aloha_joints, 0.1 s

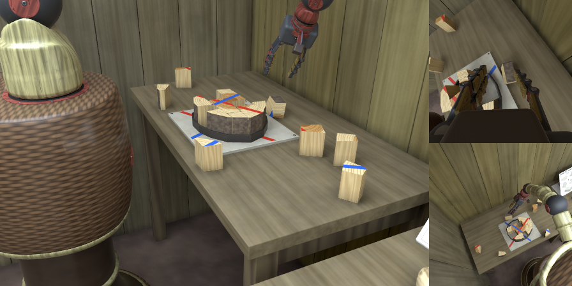R joints -5 29 35 71 43 57 -98, 651 217 160, -10 57 -82, 95 -19 -25, 61. Torso joints 194. Base. Camera 258 -904 497, 15 88 -44, 98 -17 -1
[-0.091, 0.506, 0.618, 1.243, 0.758, 0.988, -1.706, 0.46, 0.194, 0.000, 0.000, 0.000]

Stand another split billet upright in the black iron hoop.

[0.008, 0.593, 0.641, 1.164, 0.871, 1.119, -1.987, 0.46, 0.194, 0.000, 0.000, 0.000]
